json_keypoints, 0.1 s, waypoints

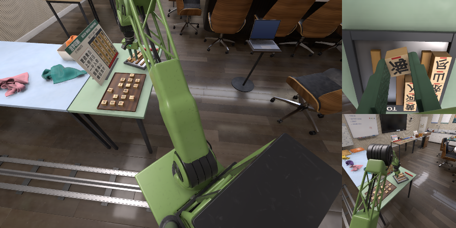R 938 -155 65, -1 0 -100, 70 71 -1, 27. Base. Camera -1 153 669, 47 -33 -82, -57 -82 0
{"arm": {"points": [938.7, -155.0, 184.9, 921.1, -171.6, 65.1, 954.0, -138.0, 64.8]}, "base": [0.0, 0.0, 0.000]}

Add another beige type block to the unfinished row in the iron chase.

{"arm": {"points": [983.3, -181.8, 173.0, 966.1, -191.8, 53.0, 1000.7, -171.8, 53.1]}, "base": [0.0, 0.1, 0.000]}
